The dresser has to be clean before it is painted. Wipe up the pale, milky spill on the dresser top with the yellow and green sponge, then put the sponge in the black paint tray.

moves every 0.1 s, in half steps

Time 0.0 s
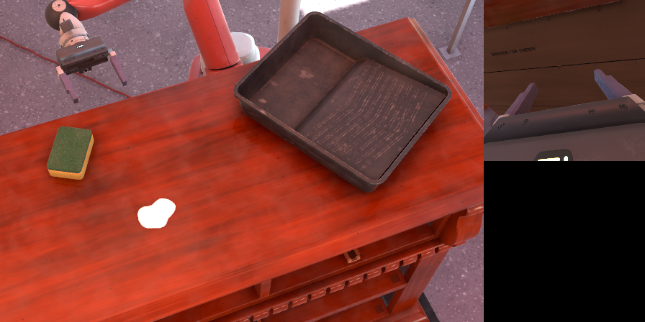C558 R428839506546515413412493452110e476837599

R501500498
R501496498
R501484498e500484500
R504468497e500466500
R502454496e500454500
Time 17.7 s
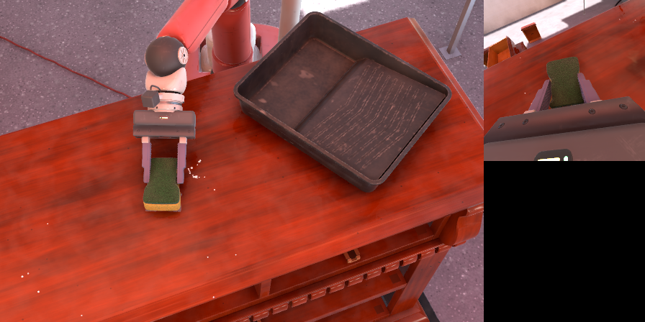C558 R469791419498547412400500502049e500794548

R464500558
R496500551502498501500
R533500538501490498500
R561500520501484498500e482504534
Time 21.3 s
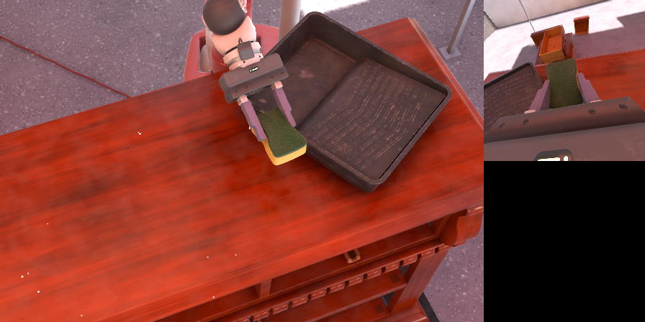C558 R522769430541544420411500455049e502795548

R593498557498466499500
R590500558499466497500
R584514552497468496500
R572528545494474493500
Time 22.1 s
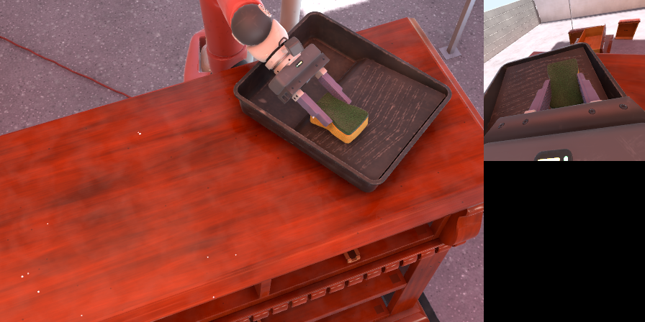C558 R552780448570535438434500425049e492795562

R501516503
hold
hold
hold
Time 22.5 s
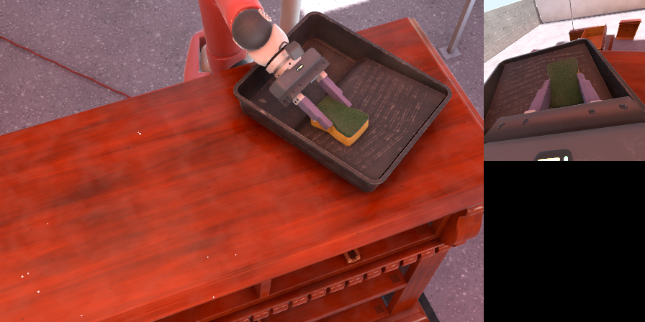C558 R553782448570534438434500425049e491795563

R497500501500500500529
hold
R497500501
hold
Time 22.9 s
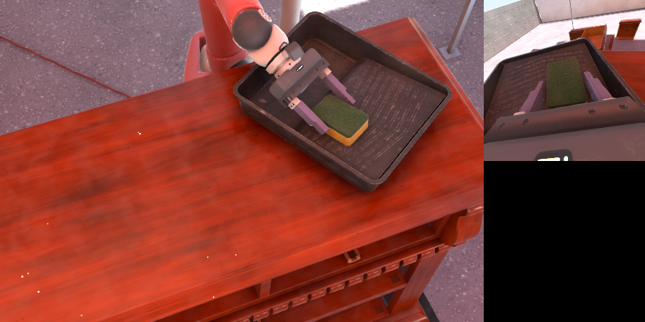C558 R553782448570535438434500425078e491795563

hold
hold
hold
hold
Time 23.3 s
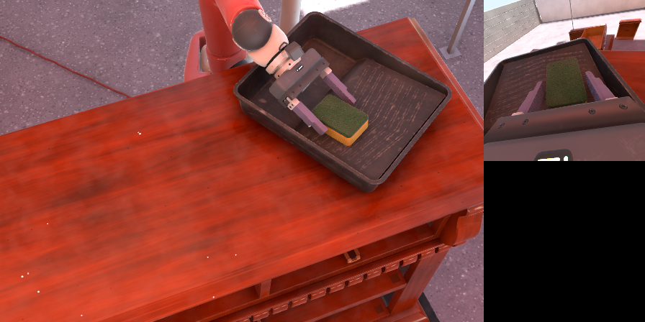C558 R553782448570535438434500425078e491795563

R496494503
R494484504
R487472509
R482458516
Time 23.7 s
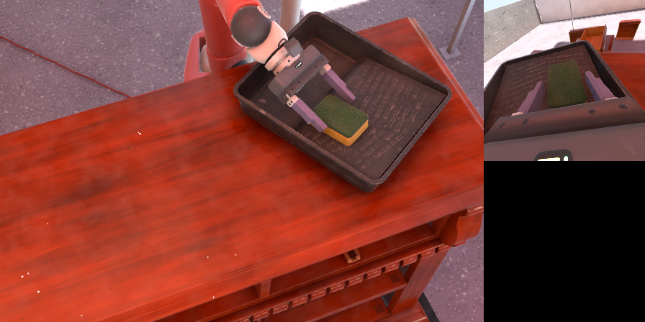C558 R552779449570535438434500425078e492795563

R471448524502500501532
R460448534505500504500
R448452544507500508500
R441456552508500511500
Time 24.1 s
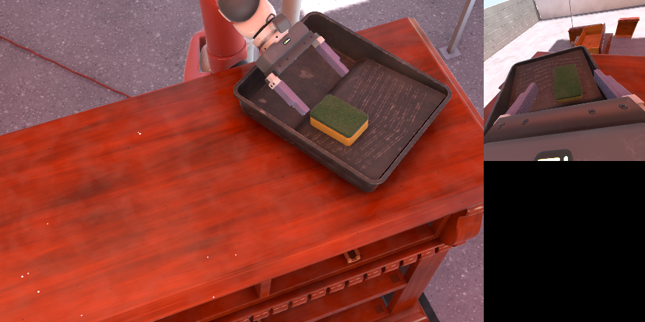C558 R544769456569539439434500425110e492795563

R441464552509500509500
R446470545507500508500
R459476536506498507500
R473484525
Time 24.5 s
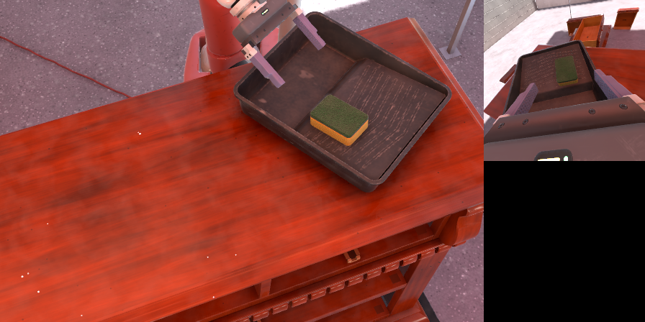C558 R534763465567546441434500425110e492795563

R484490515503500504500
hold
hold
R498500499
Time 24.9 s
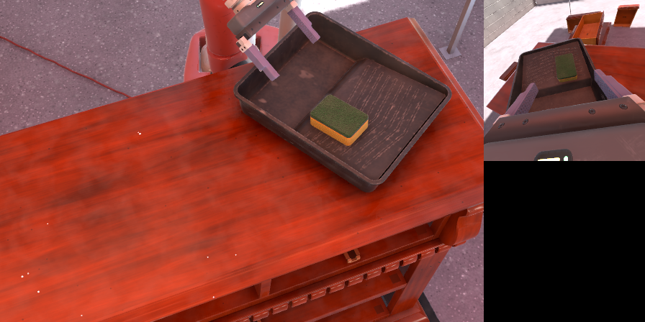C558 R532761467566548442434500425110e492795562

hold
hold
hold
R498500499
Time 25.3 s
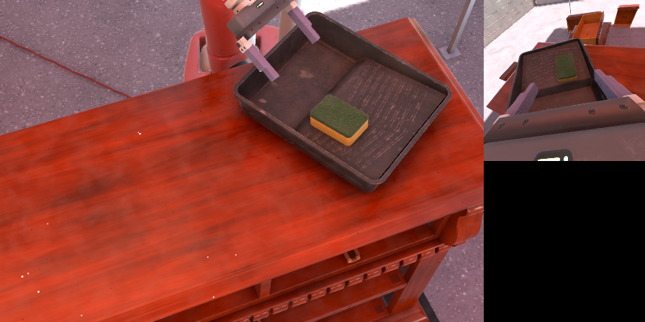C558 R532761467566548442434500425110e492795562

hold
hold
hold
hold
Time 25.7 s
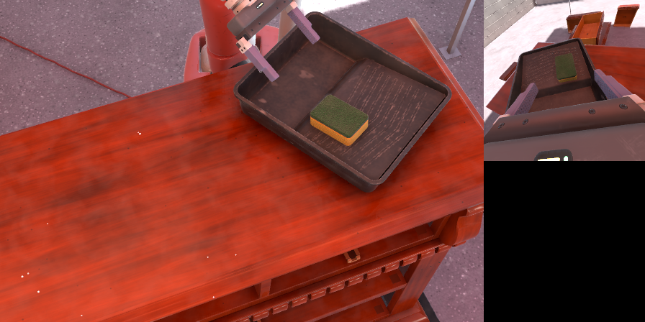C558 R532762467566548442434500425110e492795562

hold
hold
hold
hold
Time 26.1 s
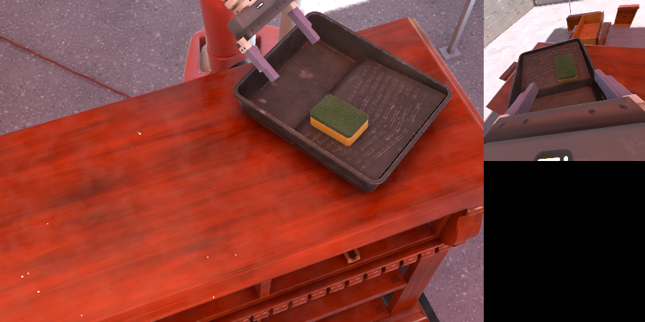C558 R532762467566548442434500425110e492795562

hold
hold
hold
hold
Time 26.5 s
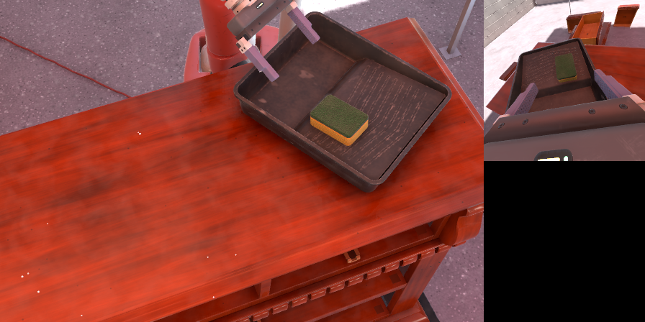C558 R532762467566548442434500425110e492795562

hold
hold
hold
hold
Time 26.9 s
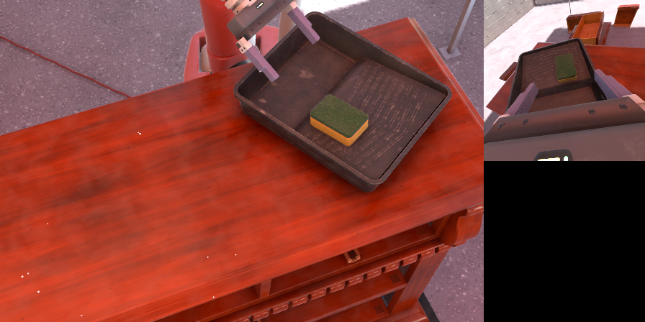C558 R532762467566548442434500425110e492795562

done
